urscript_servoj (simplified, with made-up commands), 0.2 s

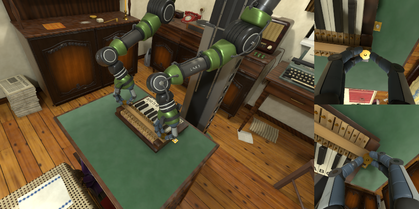R joints -3 17 55 33 -96 53, 499 -140 855, -1 0 -100, 59 -81 0, 14, tips 0 -16 144, 12 14 146, -12 16 146. L joints -21 15 57 -36 -91 -61, 502 131 854, 0 0 -100, -4 100 0, 14, tips 0 15 144, 12 -17 146, -12 -16 146. Torso joints 828. Base. Camera 869 364 1397, -58 -47 -66, -70 71 11
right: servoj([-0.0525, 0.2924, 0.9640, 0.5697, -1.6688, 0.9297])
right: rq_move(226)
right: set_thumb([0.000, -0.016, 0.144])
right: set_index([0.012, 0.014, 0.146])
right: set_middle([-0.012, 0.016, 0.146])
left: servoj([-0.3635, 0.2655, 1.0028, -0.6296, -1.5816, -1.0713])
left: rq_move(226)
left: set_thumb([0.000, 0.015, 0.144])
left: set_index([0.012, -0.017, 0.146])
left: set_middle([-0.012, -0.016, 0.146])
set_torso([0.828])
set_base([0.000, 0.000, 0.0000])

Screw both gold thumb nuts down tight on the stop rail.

right: servoj([-0.0200, 0.1553, 1.1527, 0.7257, -1.3807, 1.3827])
right: rq_move(254)
right: set_thumb([0.000, -0.002, 0.138])
right: set_index([0.012, 0.001, 0.141])
right: set_middle([-0.012, 0.003, 0.141])
left: servoj([-0.3773, 0.1274, 1.1879, -0.7381, -1.2504, -1.5328])
left: rq_move(254)
left: set_thumb([0.000, 0.001, 0.138])
left: set_index([0.012, -0.004, 0.142])
left: set_middle([-0.012, -0.003, 0.142])
set_base([0.000, 0.000, -0.0002])
